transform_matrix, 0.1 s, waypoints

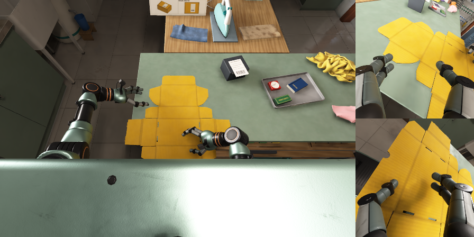R 315 -54 895, 12 70 -70, 81 34 48, 70, tips 0 -44 146, 12 43 147, -12 43 147. L 544 183 927, 23 -82 -52, -87 -41 26, 90, tips 0 54 145, 12 -53 147, -12 -53 147. Base. Head 0 66. Camera 112 1 1628, 41 0 -91, 0 -100 0
right matrix: -0.577 0.808 0.122 0.315 0.625 0.341 0.702 -0.054 0.525 0.481 -0.702 0.895; gripper: 0.070; thumb: 0.000 -0.044 0.146; index: 0.012 0.043 0.147; middle: -0.012 0.043 0.147
left matrix: 0.430 -0.873 0.232 0.544 -0.392 -0.412 -0.823 0.183 0.813 0.263 -0.519 0.927; gripper: 0.090; thumb: 0.000 0.054 0.145; index: 0.012 -0.053 0.147; middle: -0.012 -0.053 0.147
base: 0.000 0.000 0.000
head: 0.002 1.150

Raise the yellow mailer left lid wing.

right matrix: -0.569 0.813 0.125 0.315 0.635 0.338 0.695 -0.054 0.522 0.475 -0.708 0.880
left matrix: 0.492 -0.824 0.280 0.556 -0.239 -0.437 -0.867 0.180 0.837 0.360 -0.412 0.905
head: 0.004 1.150
